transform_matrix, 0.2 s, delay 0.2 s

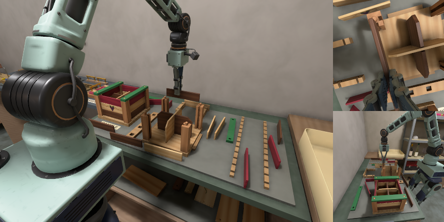R 542 -66 204, 1 0 -100, -100 0 -1, 6. Base. Camera -140 -348 496, 78 40 -48, 45 -90 -1
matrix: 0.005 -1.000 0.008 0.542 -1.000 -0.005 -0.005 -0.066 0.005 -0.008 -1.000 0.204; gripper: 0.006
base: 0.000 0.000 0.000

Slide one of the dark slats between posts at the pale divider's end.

matrix: 0.008 -1.000 0.002 0.541 -1.000 -0.008 -0.005 -0.066 0.005 -0.002 -1.000 0.196; gripper: 0.004
